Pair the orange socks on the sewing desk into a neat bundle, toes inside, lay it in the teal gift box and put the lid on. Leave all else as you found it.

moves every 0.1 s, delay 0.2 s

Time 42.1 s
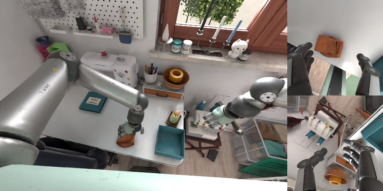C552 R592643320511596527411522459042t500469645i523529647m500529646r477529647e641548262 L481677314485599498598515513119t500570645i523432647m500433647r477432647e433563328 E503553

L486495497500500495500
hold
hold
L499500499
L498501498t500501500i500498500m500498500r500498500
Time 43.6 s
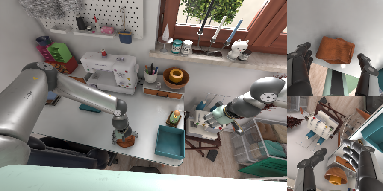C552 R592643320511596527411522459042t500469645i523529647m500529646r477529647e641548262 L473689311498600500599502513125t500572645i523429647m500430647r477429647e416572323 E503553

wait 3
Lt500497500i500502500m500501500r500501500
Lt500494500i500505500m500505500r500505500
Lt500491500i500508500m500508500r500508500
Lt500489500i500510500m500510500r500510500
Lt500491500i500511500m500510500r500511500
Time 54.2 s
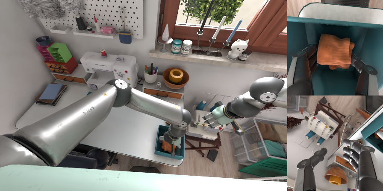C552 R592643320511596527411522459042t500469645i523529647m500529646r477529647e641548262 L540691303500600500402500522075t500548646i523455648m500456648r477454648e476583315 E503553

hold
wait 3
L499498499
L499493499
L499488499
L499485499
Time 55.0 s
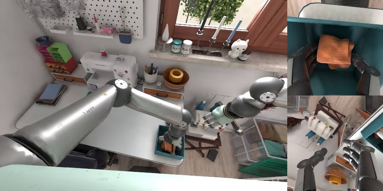C552 R592643320511596527411522459042t500469645i523529647m500529646r477529647e641548262 L540690303500600500402500522087t500553645i523448647m500448647r477449647e476583315 E503553

L500483499
L499476499
L499468500
L499463500
L500461499e500476506
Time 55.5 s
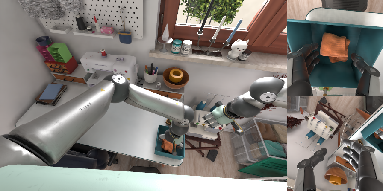C552 R592643320511596527411522459042t500469645i523529647m500529646r477529647e641548262 L540682303500600500402500522087t500553645i523448647m500448647r477448647e475578318 E503553

L500465499e503471505
L499473499e505473503
L499485499e504484501
Le502494500
hold
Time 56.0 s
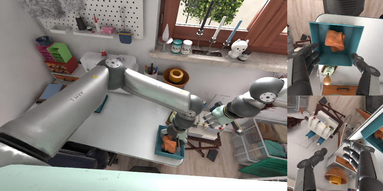C552 R592643320511596527411522459042t500469645i523529647m500529646r477529647e641548262 L540663303500600500402500522087t500553645i523448647m500448647r477448647e474565321 E503553

hold
L499499499t500501500r500499500
Lt500509500i500492500m500492500r500491500
Lt500523496i500476496m500476496r500476496
Lt500539487i500459488m500459488r500460488
Lt500541481i500461484m500460484r500461484
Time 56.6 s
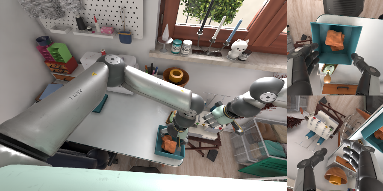C552 R592643320511596527411522459042t500469645i523529647m500529646r477529647e641548262 L540662303500600500402500522090t500554645i523447647m500447647r477447647e475563321 E503553

Lt500530484
Lt500517489i500485490m500486490r500485490
Lt500509493
Lt500505495i500496497
Lt500504496
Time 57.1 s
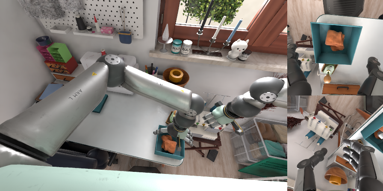C552 R592643320511596527411522459042t500469645i523529647m500529646r477529647e641548262 L540662303500600500402500522126t500596631i523402631m500401631r477402631e475563321 E503553

L496499501
L486499506
L473500513501500500500
L459500522
L449500528501500500500
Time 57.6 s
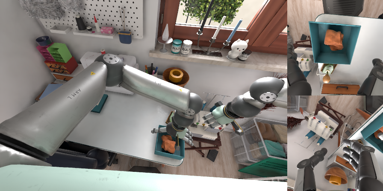C552 R592643320511596527411522459042t500469645i523529647m500529646r477529647e640548262 L537662304500600500402500522126t500602625i523398629m500400630r477399629e472563322 E503553

L444500531
L444500530501500500500e447490507
L444500530
L444500530501499501500
L443501530501499501500
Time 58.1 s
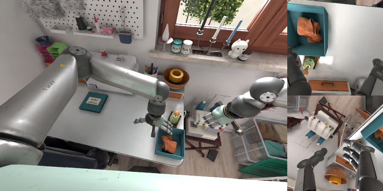C552 R592643320511596527411522459042t500469645i523529647m500529646r477529647e641548262 L511663319500600502402499522126t500602625i523398628m500400630r477399629e446559328 E503553

L444500530501500500500
L444500530501500500500e455492490
L443500531e458490488
L443501531502500500500e460493486
L443501531e462495485
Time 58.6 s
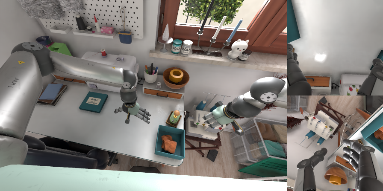C552 R592643320511596527411522459042t500469645i523529647m500529646r477529647e641548262 L481663337499600504402499521126t500602625i523398628m500400630r477399629e417556325 E503553

L444500529501499501500
L444500530501499501500
L444500531
L445501530502500500500
L444503530e486498491
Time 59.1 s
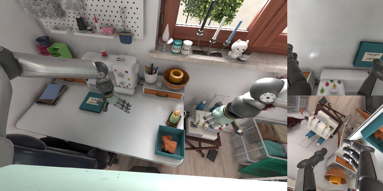C552 R593643320511596527411522459042t500469645i523529647m500529646r477529647e641548262 L450664355499600506402498521126t500602625i523398628m500400630r477399629e398553317 E503553

L447506528
L453509526500499500500
L459514522498499500500
L462518521496500500500
L465519520496500500500
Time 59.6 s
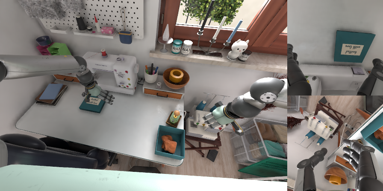C552 R593643320511596527411522459042t500469645i523529647m500529646r477529647e642548262 L422667372499600507402498520126t500602625i523398628m500400630r477399629e391554312 E503553

L471517516497500500500e521524510
L479512511
L489506505500500500500
hold
hold
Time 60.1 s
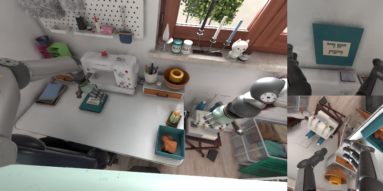C552 R593643320511596527411522459042t500469645i523529647m500529646r477529647e642548261 L405676381500600500402500521126t500602625i523398628m500400630r477399629e400564317 E503553

hold
hold
hold
L501499498
hold
hold
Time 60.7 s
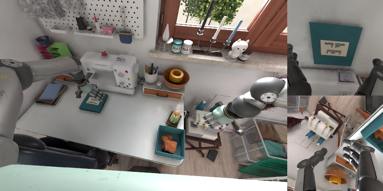C552 R593643320511596527411522459042t500469645i523529647m500529646r477529647e642548261 L404677382500600500402500521126t500602625i523398628m500400630r477399629e400564317 E503553

L500500499
L500508501
L500518502500501500500
L499522502e519525504
L500522501500501500500e519526503
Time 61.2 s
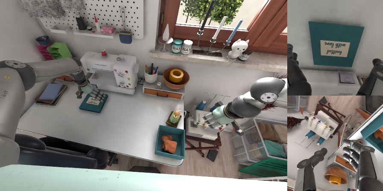C552 R593643320511596527411522459042t500469645i523529647m500529646r477529647e642548262 L404679383500600500402500521126t500602625i523398628m500400630r477399629e401566318 E503553

L500521499
L499520499
L500518499
L500516498
L500508499
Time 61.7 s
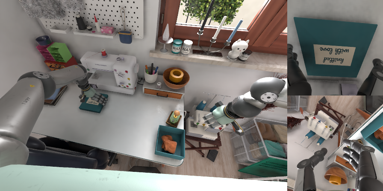C552 R593643320511596527411522459042t500469645i523529647m500529646r477529647e642548261 L404692383500600500402500522126t500602625i523398628m500400630r477399629e410577319 E503553

L500502498
hold
hold
hold
hold
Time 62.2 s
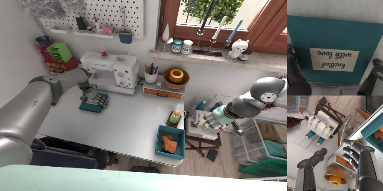C552 R593643320511596527411522459042t500469645i523529647m500529646r477529647e642548261 L404695383500600500402500522126t500602625i523398628m500400630r477399629e414582319 E503553

hold
L499498497
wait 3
Lt500496504i500504503m500504503r500504503
Lt500493507i500508505m500508505r500508505
Lt500490509i500511507m500511507r500511507
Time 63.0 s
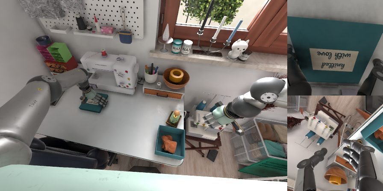C552 R593643320511596527411522459042t500469645i523529647m500529646r477529647e642548261 L404695383500600500402500522126t500602625i523398629m500400630r477399629e413582319 E503553

L500499498t500488510i500512508m500499499r500512508
Lt500487510i500512508r500511508
Lt500497502i500498499m500500499r500498499
Lt500496502i500498498m500503502r500499499
Lt500495503i500499499m500504503r500501500
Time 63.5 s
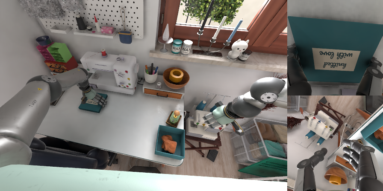C552 R593643320511596527411522459042t500469645i523529647m500529646r477529647e641548262 L404695384500600500402500522126t500594633i523409636m500403632r477408636e413582319 E503553

Lt500496502i500503501r500504501
Lm500502501r500504502
Li500503502
Lm500502501
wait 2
L502487497
L505474495
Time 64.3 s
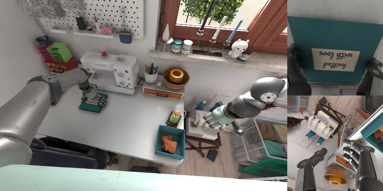C552 R593643320511596527411522459042t500469645i523529647m500529646r477529647e641548261 L404695383500600500402500522126t500593633i523407635m500407634r477408635e413582319 E503553

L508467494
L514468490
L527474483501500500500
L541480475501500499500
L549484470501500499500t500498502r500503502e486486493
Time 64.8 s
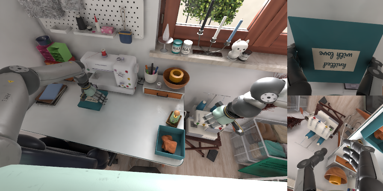C552 R593643320511596527411522459042t500469645i523529647m500529646r477529647e642548261 L409681380500600501402499522126t500593633i523408635m500407634r477408635e402570317 E503553

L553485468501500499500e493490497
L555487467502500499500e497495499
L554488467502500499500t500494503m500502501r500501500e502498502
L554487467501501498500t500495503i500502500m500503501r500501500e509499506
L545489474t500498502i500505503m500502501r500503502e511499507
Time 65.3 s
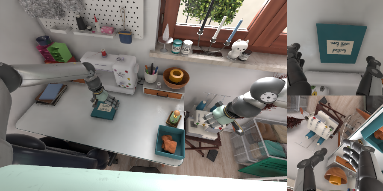C552 R593643320511596527411522459042t500469645i523529647m500529646r477529647e641547262 L437673363501600505402500522126t500591635i523409636m500408635r477410636e393563313 E503553

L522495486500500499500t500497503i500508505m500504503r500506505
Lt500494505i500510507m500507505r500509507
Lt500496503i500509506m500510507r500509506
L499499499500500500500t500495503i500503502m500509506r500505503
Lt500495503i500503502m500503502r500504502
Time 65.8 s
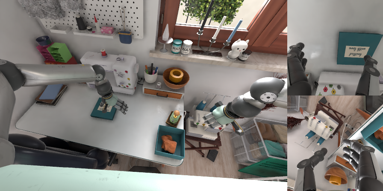C552 R592643320511596527411522459042t500469645i523529647m500529646r477529647e641548262 L452670355502600505402501522126t500586639i523418641m500414639r477417641e396562315 E503553

Lm500503502
Lt500498501i500501500m500499499
L499500500t500502499i500497499m500498500r500497499
L491502504t500506496i500493496m500494497r500493496
L481505509499499500500t500509494i500490494m500492495r500490494
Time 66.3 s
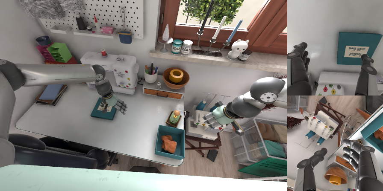C552 R593643320511596527411522459042t500469645i523529647m500529646r477529647e641548262 L452670355502600505402501522126t500581642i523422644m500420643r477422644e396562315 E503553

L475507513498499500500t500511492i500489492m500490492r500489492
L472508515498499501500t500512490i500488491m500488491r500488491
L471508516498499501500t500513489i500487491m500487491r500487491
L472508515498499501500t500512490i500489493m500489493r500488492
L474507514t500508493m500493495
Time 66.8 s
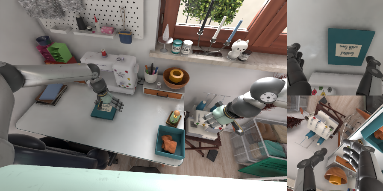C552 R593643320511596527411522459042t500469645i523529647m500529646r477529647e642548262 L441674361501600503402500521126t500593633i523407634m500407634r477408635e395563314 E503553

L477506512499499501500m500496497
L485503507i500498499
L495501502
hold
hold
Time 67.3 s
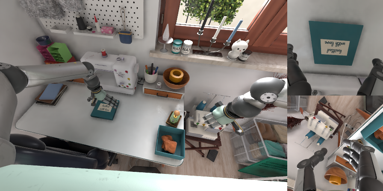C552 R593643320511596527411522459042t500469645i523529647m500529646r477529647e642548261 L430677368500600500402500519126t500602625i523398629m500400630r477398629e396565314 E503553

hold
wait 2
L500499500
hold
hold
L500509499
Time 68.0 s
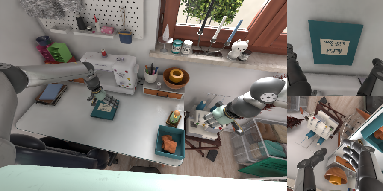C552 R593643320511596527411522459042t500469645i523529647m500529646r477529647e641548262 L430677368500600500402500519126t500602625i523397629m500399630r477398629e396565314 E503553

L499519499
L499523499e510512503
L499522499e511511504
L500521499
L499520499
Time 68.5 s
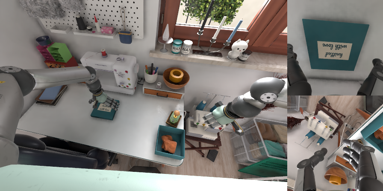C552 R593643320511596527411522459042t500469645i523529647m500529646r477529647e641548262 L430685368500600500402500519126t500602625i523397629m500399630r477398629e398569315 E503553

L499518499
L499516499
L499509499
hold
hold
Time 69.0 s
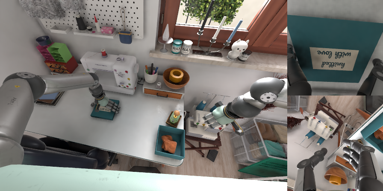C552 R593643320511596527411522459042t500469645i523529647m500529646r477529647e641548262 L429696368500600500402500519126t500602625i523397629m500399630r477398629e403576316 E503553

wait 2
Lt500497504i500504503m500504503r500504503
Lt500493506i500509505m500508505r500508505
Lt500490509i500512507m500511507r500511507
Lt500488510i500497498m500499500r500512508
Lt500488509m500496497r500507505
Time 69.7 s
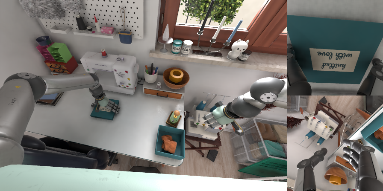C552 R593643320511596527411522459042t500469645i523529647m500529646r477529647e641548262 L429696368500600500402500519126t500600627i523401631m500402632r477401631e403576316 E503553

Lt500499500i500501500m500501500r500498498
Lt500498500i500507504m500505502r500501500
Lt500500499r500502501
Lt500498502i500504502r500504503
L500500499t500498502i500502501
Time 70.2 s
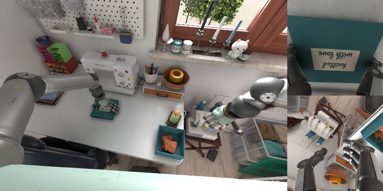C552 R593643320511596527411522459042t500469645i523529647m500529646r477529647e641548262 L429696369499600500402499519126t500594632i523404633m500405633r477405633e403576316 E503553

Li500501500
Lt500496503i500501500r500504502
hold
Lm500501501
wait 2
L500491498
L501482498
L502478498t500496503m500503502r500503502
L502479497
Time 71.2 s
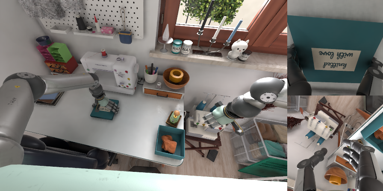C552 R593643320511596527411522459042t500469645i523529647m500529646r477529647e641548262 L430694368500600500402500519126t500594632i523408634m500407634r477408635e402575316 E503553

L501487499
hold
Lt500494504i500501501m500503502r500504503
L500499499
L502498497
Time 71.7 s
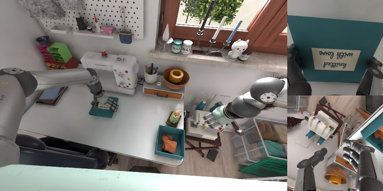C552 R593643320511596527411522459042t500469645i523529647m500529646r477529647e641548262 L430687368500600500402500519126t500594633i523408634m500408635r477409635e399571315 E503553

L511495492
L521491486
L533487480501500499500e501494502
L541484475501501499500e504493504
L545483473e507495505
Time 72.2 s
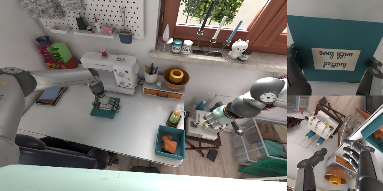C552 R593643320511596527411522459042t500469645i523529647m500529646r477529647e642548261 L435685365500600500402500519126t500593633i523407634m500408635r477409636e399570315 E503553

L546482473501501499500e511497507
L545483473e514497508
L545483473t500496502i500502501r500505502e519498510
L544483473501501499500e520498510
L544482474
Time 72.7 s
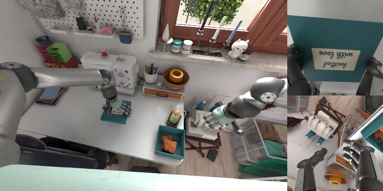C552 R593643320511596527411522459042t500469645i523529647m500529646r477529647e641548262 L459676351501600502402501521126t500593633i523407634m500408635r477409636e402567318 E503553

L544484473
L545487473500501500500
L546489472
L545491473e541495511
L544493473e547489510
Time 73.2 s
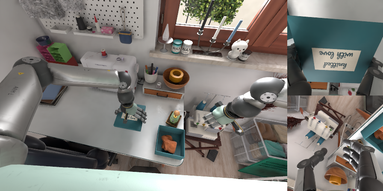C552 R593643320511596527411522459042t500469645i523529647m500529646r477529647e641548262 L484667336502600504402501522126t500593632i523408635m500408635r477410636e416566324 E503553

L544495474e547493507
L544497473499500500500e549494504
L544498473498500500500e552495500
L544498473e550497497
L544499473499500500500e550504493
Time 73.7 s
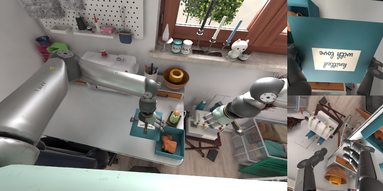C552 R592643320511596527411522459042t500469645i523529647m500529646r477529647e641548262 L509664321502600503402501522126t500593632i523408635m500408635r477410636e441563328 E503553

L544499473499500501500
L542498475
L534499478499501500500
L524498485
L512499492
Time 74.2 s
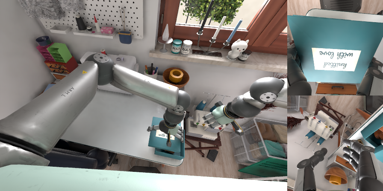C552 R592643320511596527411522459042t500469645i523529647m500529646r477529647e641548262 L533664307500600501402500522126t500593632i523408635m500408635r477410636e468565323 E503553

hold
hold
hold
hold
hold
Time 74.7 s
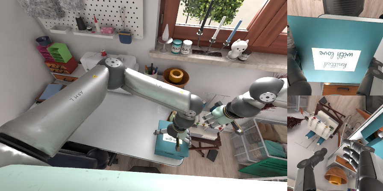C552 R592643320511596527411522459042t500469645i523529647m500529646r477529647e641548262 L540664303500600500403500523126t500593632i523408635m500408635r477410636e474566321 E503553

L502506497503500502500
L504513495505500503500
L504515494504500503500
L501514497503500502500
L500512498
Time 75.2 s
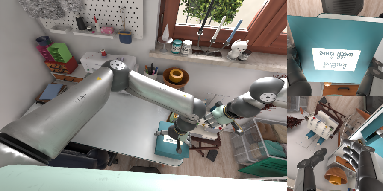C552 R592643320511596527411522459042t500469645i523529647m500529646r477529647e641548262 L541667302498600503403497523126t500593632i523408635m500408635r477410636e479567319 E503553

L498511499501500500500
hold
L499501499
hold
hold
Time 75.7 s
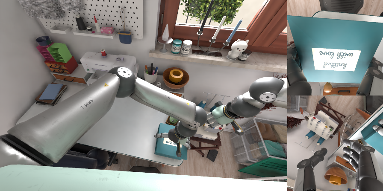C552 R592643320511596527411522459042t500469645i523529647m500529646r477529647e641548262 L541673301495600506403494522126t500593632i523408635m500408635r477410636e482571316 E503553

hold
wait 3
L498499500
L497499501
L496499503
L496499504
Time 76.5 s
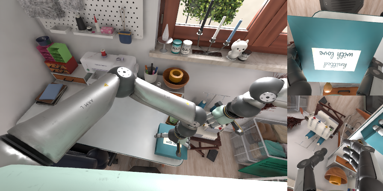C552 R592643320511596527411522459042t500469645i523529647m500529646r477529647e640548262 L541674301496600506403494522126t500593632i523408635m500408635r477410636e481571317 E503553

L496500503499500500500
L497501501498500499500
L498502500498500498500
L498502500498500498500
L499502500497500498500t500496503m500502501r500504503
